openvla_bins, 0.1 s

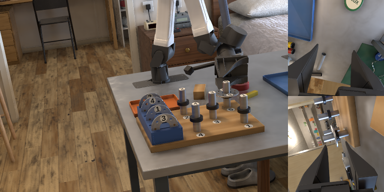R 228 -42 1311, 0 55 -84, 9 83 54, 41. L 629 -162 1348, 3 94 35, 97 -11 21, 75. Camera 509, -10 -93 -35

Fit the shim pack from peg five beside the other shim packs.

129 125 126 125 128 126 139 128 128 128 128 128 128 255
